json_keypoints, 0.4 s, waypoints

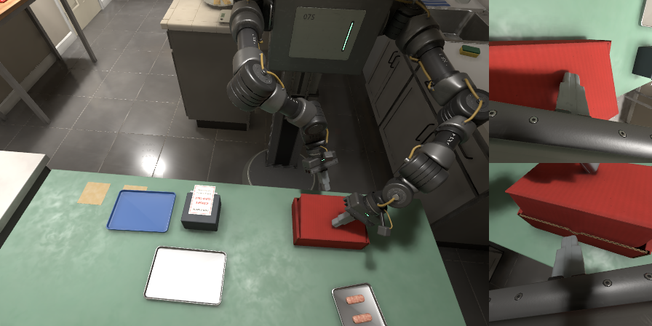R 519 56 104, 60 35 -72, 51 -86 0, 0. L 651 74 106, 13 -56 -82, -21 -82 53, 0. Base. Camera 984 -211 866, -58 -3 -81, -7 100 2
{"right": {"points": [447.2, 14.2, 190.0, 513.7, 65.0, 103.5, 523.9, 47.8, 103.5]}, "left": {"points": [635.5, 142.1, 203.9, 649.2, 66.2, 111.4, 653.4, 82.6, 100.7]}, "base": [0.0, 0.0, 0.000]}

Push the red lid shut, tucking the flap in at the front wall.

{"right": {"points": [423.8, -3.4, 218.0, 490.2, 48.0, 131.5, 501.1, 29.5, 131.5]}, "left": {"points": [630.5, 141.6, 188.7, 643.5, 66.0, 95.9, 647.7, 82.4, 85.2]}, "base": [0.1, 0.0, 0.000]}
